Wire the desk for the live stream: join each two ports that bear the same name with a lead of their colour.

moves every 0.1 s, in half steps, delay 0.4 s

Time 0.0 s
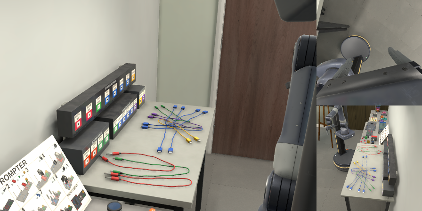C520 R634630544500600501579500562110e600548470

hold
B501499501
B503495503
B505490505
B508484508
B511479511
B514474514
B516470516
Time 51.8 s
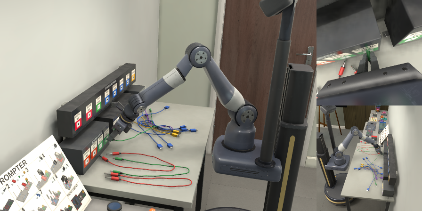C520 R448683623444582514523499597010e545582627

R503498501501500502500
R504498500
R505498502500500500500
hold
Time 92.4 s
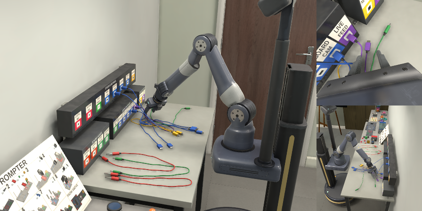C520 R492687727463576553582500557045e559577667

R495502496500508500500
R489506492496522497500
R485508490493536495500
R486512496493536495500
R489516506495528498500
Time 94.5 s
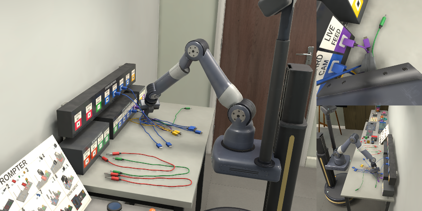C520 R488692728482580557595500530000e549583667

R547462499500498500500
R557454492497490499500
R559450483495482498500
R554448477494480497500
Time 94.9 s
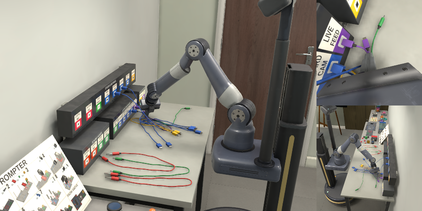C520 R489691729482580557595500531000e550582667

R543452474494482497500
R533458477495486498500
R524468482497490499500
R516478487497494499500
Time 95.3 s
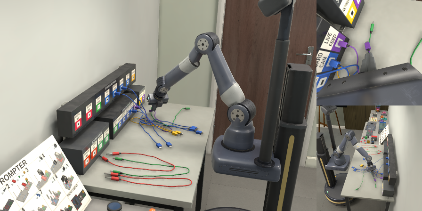C520 R500682728478581554593500537000e563573664

R510486492
hold
hold
hold
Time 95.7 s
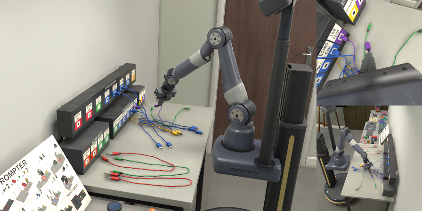C520 R508673723474583549588500547000e574567659

hold
R498492488500498500500
R495484473500494500500
R490476457502480499500
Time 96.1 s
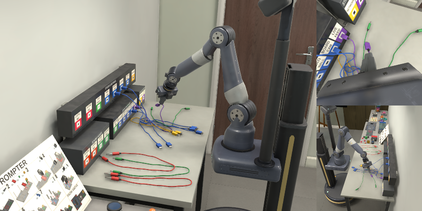C520 R509671722473584547587501548000e576566657

R486472446502466499500
R487474448500456500500
R488478454498452501500
R491484462499452503500
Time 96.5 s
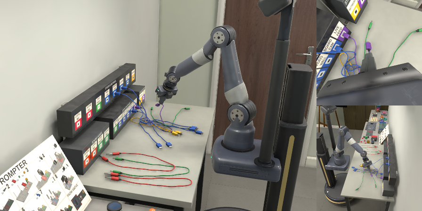C520 R509669719472584547587500550000e578565656

R493488463501454502500
R494488464500454500500
R494488460500450500500
R495490457500444500500
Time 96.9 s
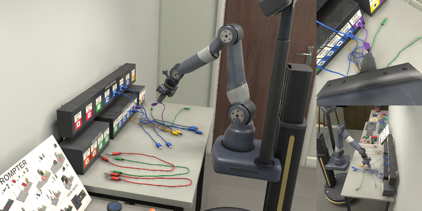C520 R506664708460584537568500574000e585562650

R496490452500440500500
R497490445498432501500
R500494441498428501500
R502502437499422503500
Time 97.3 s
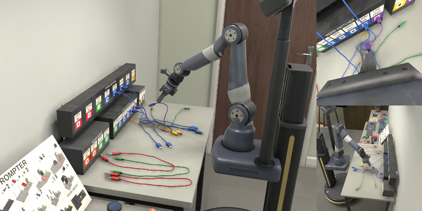C520 R505661700449583521538500593000e589561649

R506506433499418503500
R512512434499416503500
R516516437498418501500
R520520441498418501500
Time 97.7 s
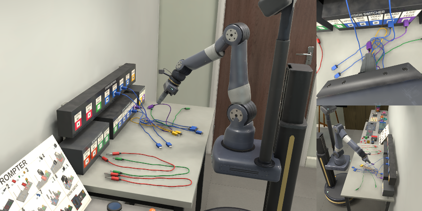C520 R504660688445583494490500599000e590561649

R523526446498420501500
R527532449498420501500
R530536454498418501500
R534542458498416501500
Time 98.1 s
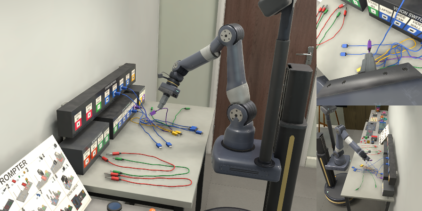C520 R507662674458582462433500575000e584563654

R537548464498420501500
R538560465498434501500
R536568466498450501500
R530566472500470500500
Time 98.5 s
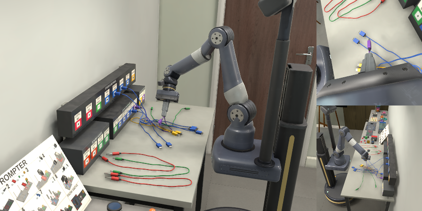C520 R512669663486582444403499523000e574567659

R520554482
R512540489500500500500
R506524494
R502512499
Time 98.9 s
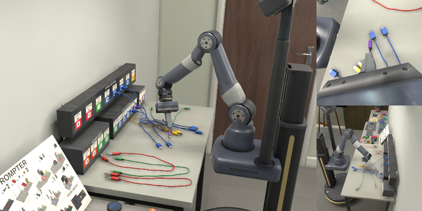C520 R520682655516581444404499472000e562573660

hold
hold
R502498499
hold
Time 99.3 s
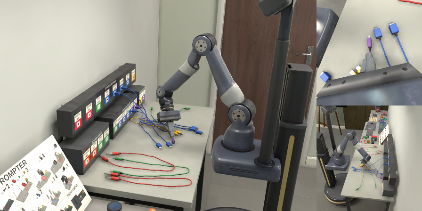C520 R523692652518581445405499468000e557576662

hold
R511500499
R520500498
R525498500
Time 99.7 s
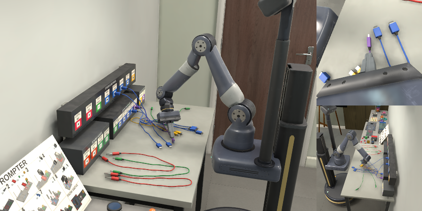C520 R523692652518581445405499468000e557576662

R525498500
R522500499
R515500499500500500515
hold
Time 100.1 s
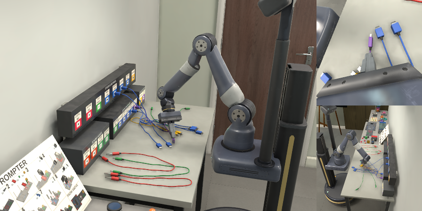C520 R525692652518581445405499468000e558575662

hold
R502500499
R502498499
R502490499
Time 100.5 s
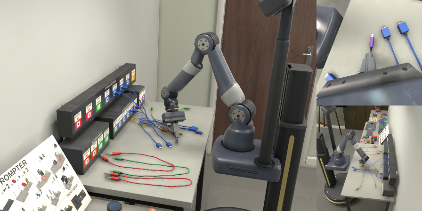C520 R530692652518581445405499468003e560574662

R500480500
R500464500
R500454500
R503466501
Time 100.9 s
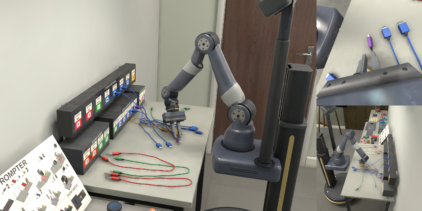C520 R530692652518581445405499468015e560574662

hold
hold
R500500500
hold
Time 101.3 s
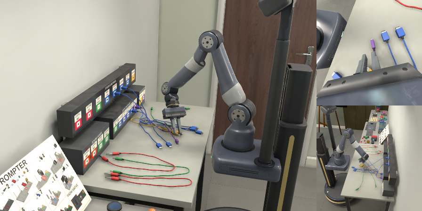C520 R530685652518582445405499468015e565571659

hold
R500488504500500500511
R498472508500506500500
R496452514500522500500
R492438518500538500500
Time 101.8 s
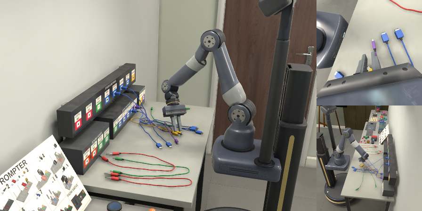C520 R530683652518581445405499468015e566570659

R491432521500558500500
R492438518500570500500
R492444518500578500500
R492452518500578500500
